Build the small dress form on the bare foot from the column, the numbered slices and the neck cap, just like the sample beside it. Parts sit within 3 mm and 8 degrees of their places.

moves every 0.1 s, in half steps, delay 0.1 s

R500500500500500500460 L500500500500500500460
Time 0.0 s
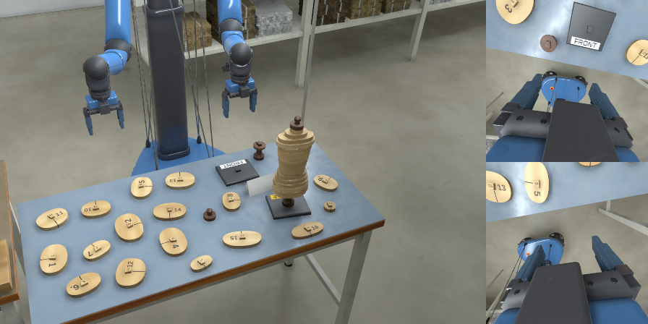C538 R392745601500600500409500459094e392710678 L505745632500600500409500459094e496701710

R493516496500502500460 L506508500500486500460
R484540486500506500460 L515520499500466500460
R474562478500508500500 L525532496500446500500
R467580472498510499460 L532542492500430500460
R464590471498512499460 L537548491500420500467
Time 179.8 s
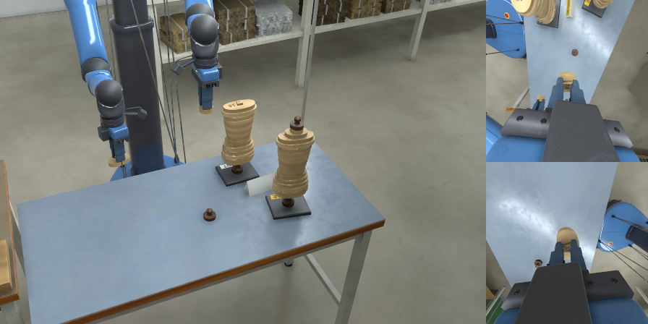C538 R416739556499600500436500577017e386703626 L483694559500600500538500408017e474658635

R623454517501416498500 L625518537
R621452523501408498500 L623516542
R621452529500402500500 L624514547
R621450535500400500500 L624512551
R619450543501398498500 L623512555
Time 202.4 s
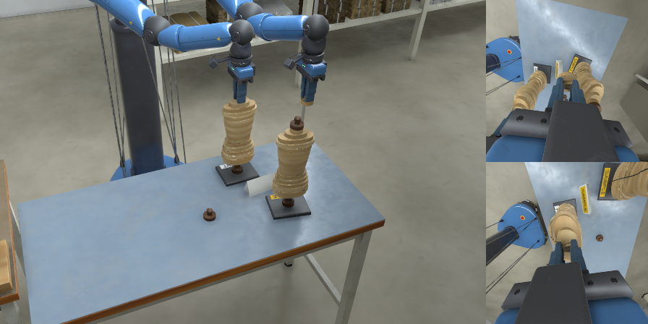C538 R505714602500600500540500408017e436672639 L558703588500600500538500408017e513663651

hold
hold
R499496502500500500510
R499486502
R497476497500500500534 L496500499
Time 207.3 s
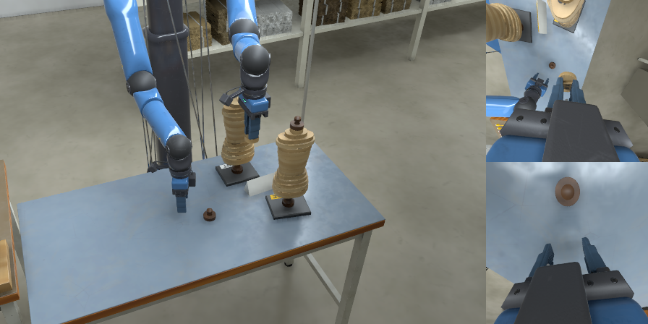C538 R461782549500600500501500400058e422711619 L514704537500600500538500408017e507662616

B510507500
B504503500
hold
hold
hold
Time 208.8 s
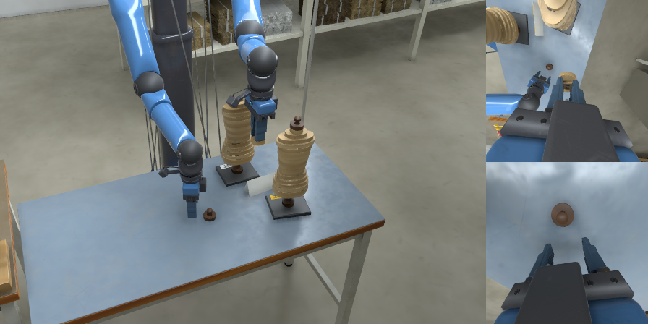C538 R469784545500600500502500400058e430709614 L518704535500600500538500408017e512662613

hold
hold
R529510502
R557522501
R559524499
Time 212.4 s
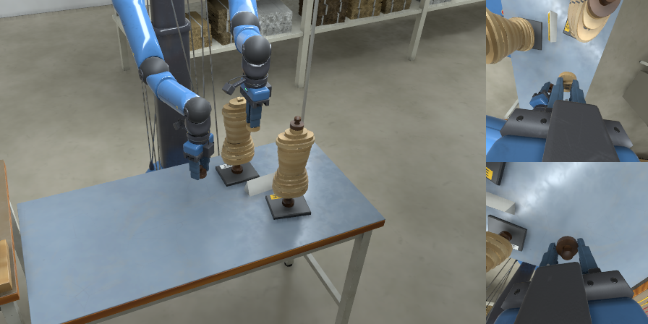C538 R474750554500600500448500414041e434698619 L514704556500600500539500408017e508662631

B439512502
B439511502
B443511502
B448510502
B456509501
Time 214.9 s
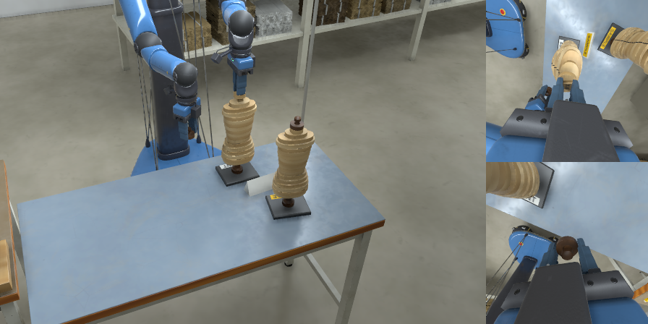C538 R462749601500600500449500414041e422699669 L504707602500600500540500408017e497661681

hold
L500500500
L501502498
L501506498
L501508498
L500510500
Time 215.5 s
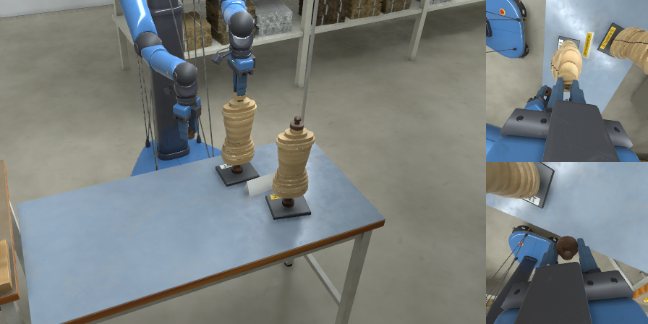C538 R462749601500600500449500414041e422699669 L505707602500600500540500408017e497660681

L500510500
L499510502
L497508501
L497506501
L499504502
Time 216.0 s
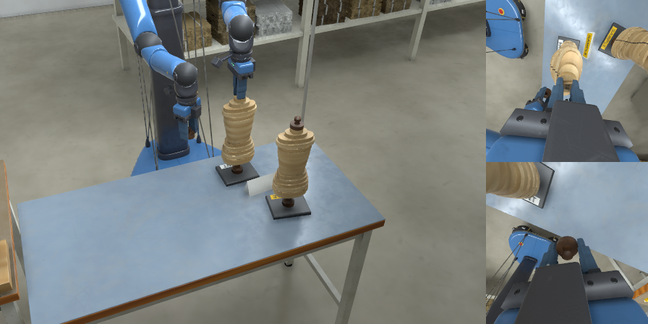C538 R462749601500600500449500414041e422699669 L505710602500600500540500408017e497661681

hold
hold
L500500500500500500510
L500498500500500500507
hold
L500498500
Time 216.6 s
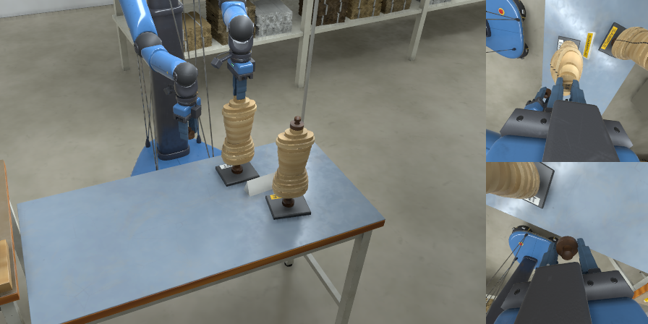C538 R462749601500600500449500414041e422699669 L504710602500600500540500408025e497661681

hold
L500496500500500500510
L500486500
R501494498 L503476503
R503470491500506500500 L525480513
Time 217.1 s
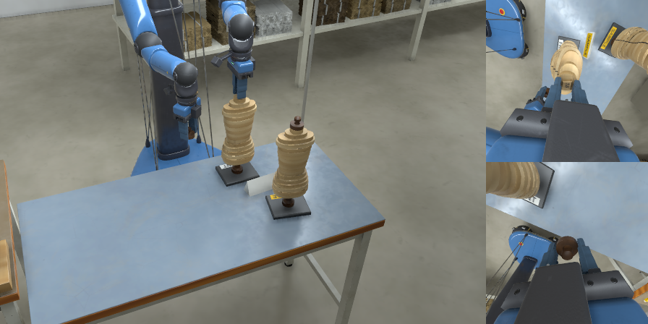C538 R462749601500600500449500414041e422699669 L505708602500600500540500408024e497661681

R507444479500512500500 L550490526
R518420472500516500500 L574502538
R528406474502520501500 L588512545
R541396478499524502500 L599522551
R553396482499528502500 L605526553
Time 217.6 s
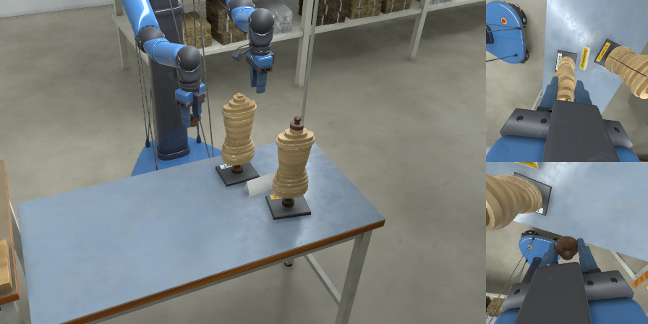C538 R467729594500600500437500422041e426691662 L522708611500600500540500408034e505670686

R564402492500532500500 L604526555
R576410505501532498500 L598526553
R587428517500532500500 L586524546
R597448527500532500500 L570518537
R596470535501530498500 L545512524
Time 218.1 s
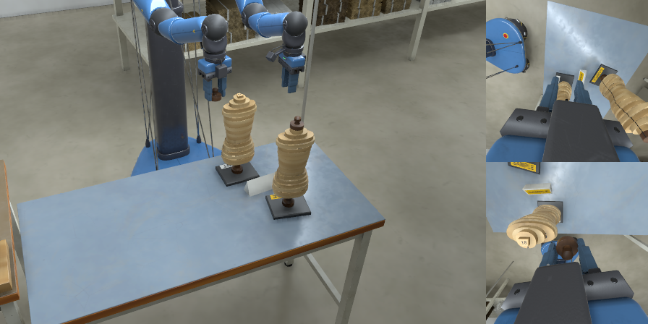C538 R488706595499600500417500445041e440671656 L549715625499600500540500408034e519679695

R583490535501526498500 L523506512
R557502526498516499500 L509502505
R531506515498508499500
R511510506501504498500
R502510501
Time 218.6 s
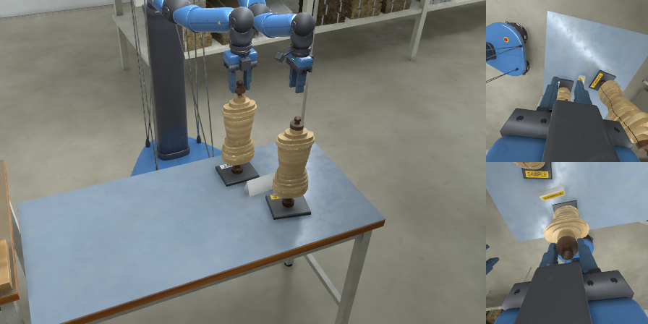C538 R505704602500600500408500460041e451661659 L554717628500600500540500408034e522681697

R500508500
hold
hold
hold
hold
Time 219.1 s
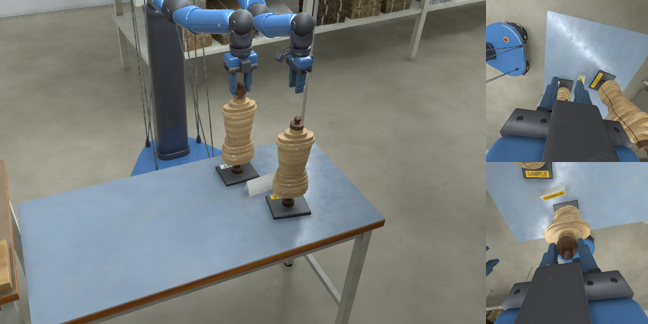C538 R505706602500600500408500460041e451661659 L554717628500600500540500408034e522681697

R498500499
hold
R500504500
R500510500
R499510502
R499510502
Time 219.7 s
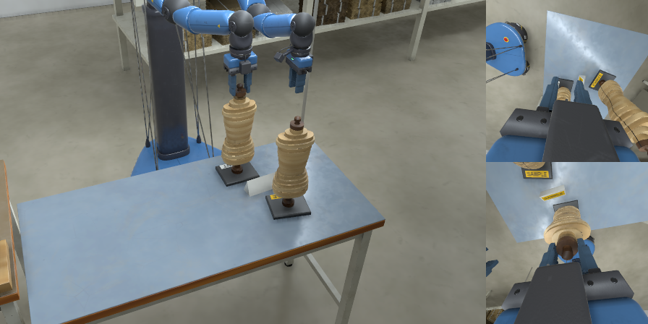C538 R505707602500600500408500460041e451661659 L554717628500600500540500408034e522681697

R500510500
R497510501
R497506501
hold
R500502500
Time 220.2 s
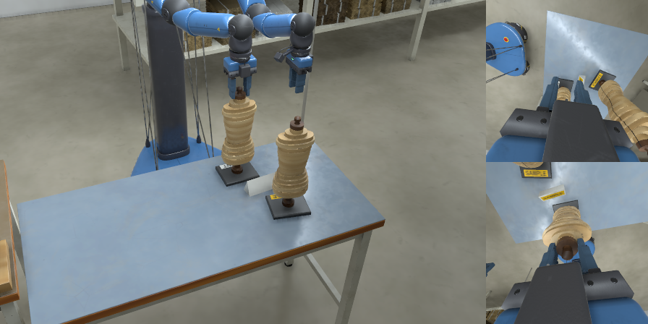C538 R505710602500600500408500460041e450662660 L554717628500600500540500408034e522681697

hold
R500502500500500500517
hold
hold
hold
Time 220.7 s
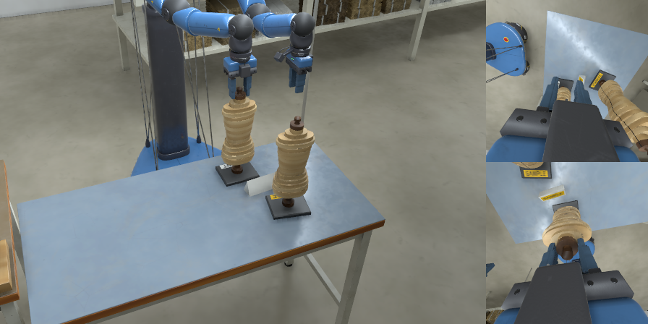C538 R505710602500600500408500460047e450662660 L554717628500600500540500408034e522681697

hold
R499484502
R499468502
R500456500
R500450500
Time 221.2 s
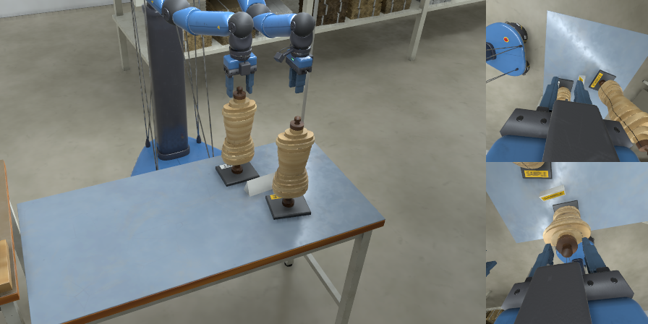C538 R505707602500600500408500460058e450662660 L554717628500600500540500408034e522681697

R487456494
R470470481
R453486469
R439496462
R426508458
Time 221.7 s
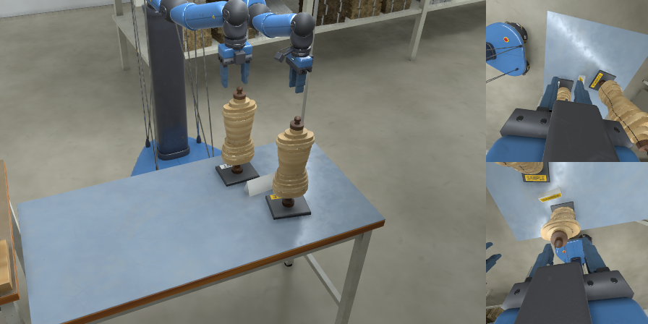C538 R499697598500600500408500460058e448660657 L554717628500600500540500408034e522681697

R418520457
R412532461
R410538465
R412544472
R420544479
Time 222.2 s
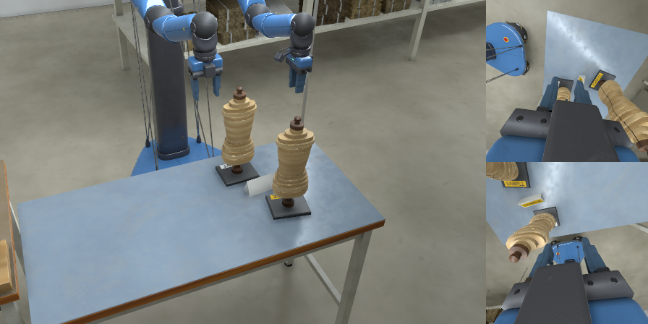C538 R476704587501600500408501460058e435669652 L554717628500600500540500408034e522681697

R441536488
R464524494
R484512499
hold
hold
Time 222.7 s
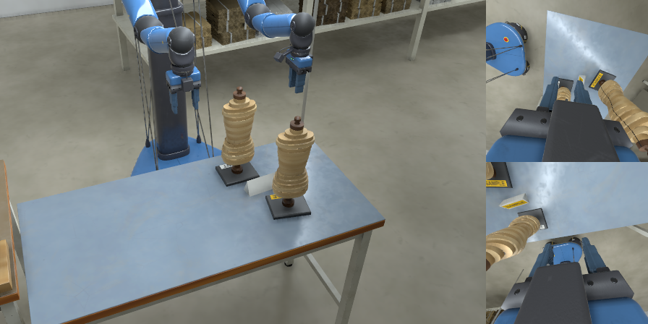C538 R462712583501600500408501460058e427677652 L554717627500600500540500408034e522681697

hold
hold
hold
hold
hold
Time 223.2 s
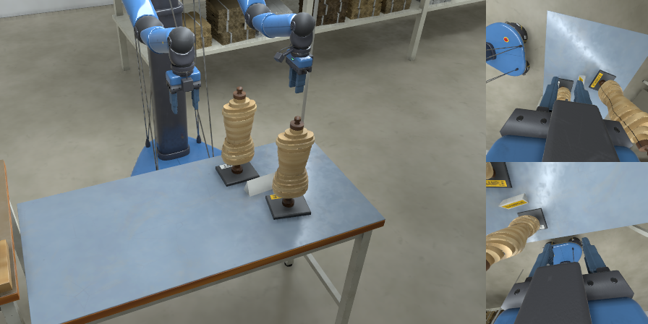C538 R462712583500600500408500460058e427677652 L554717628500600500540500408034e522681697

hold
hold
hold
hold
hold
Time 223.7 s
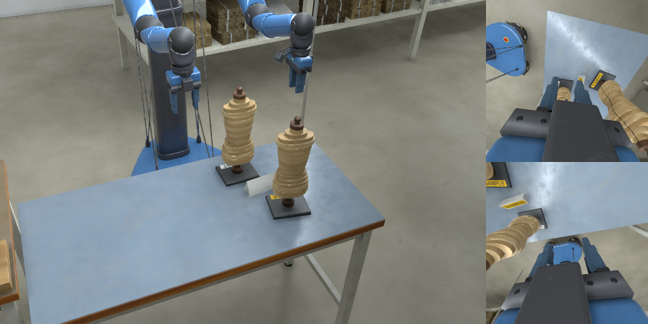C538 R462712583500600500408500460058e427677652 L554717628500600500540500408034e522681697

done
